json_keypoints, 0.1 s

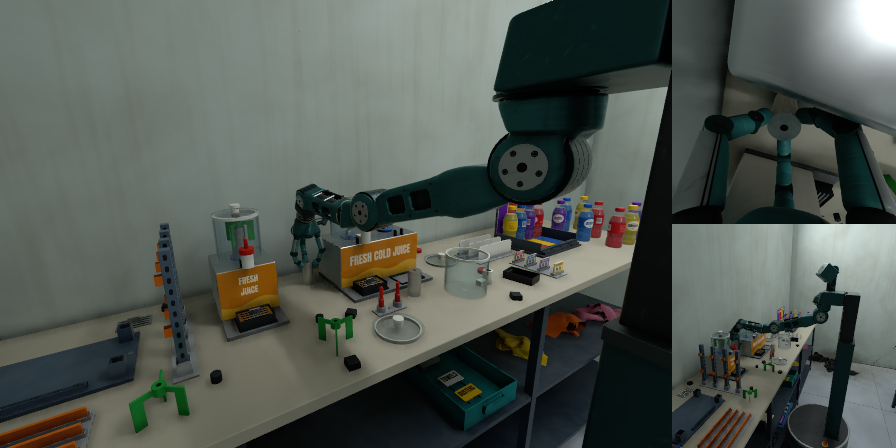R 735 106 80, 3 0 -100, -99 16 -3, 33, tips 0 -24 152, 21 12 152, -22 13 152. Base. Camera -185 466 452, 86 -45 -24, -47 -88 -4
{"arm": {"points": [730.9, 105.2, 199.6, 760.6, 101.6, 80.5, 708.5, 109.9, 78.9], "thumb": [0.0, -24.5, 152.2], "index": [21.2, 12.3, 152.2], "middle": [-21.7, 12.5, 152.4]}, "base": [0.0, 0.0, 0.000]}

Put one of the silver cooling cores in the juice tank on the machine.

{"arm": {"points": [731.6, 106.6, 218.5, 754.8, 104.8, 99.3, 717.5, 110.3, 97.9], "thumb": [0.0, -12.6, 147.2], "index": [6.8, 3.6, 144.8], "middle": [-6.9, 3.7, 145.6]}, "base": [0.1, 0.0, 0.000]}
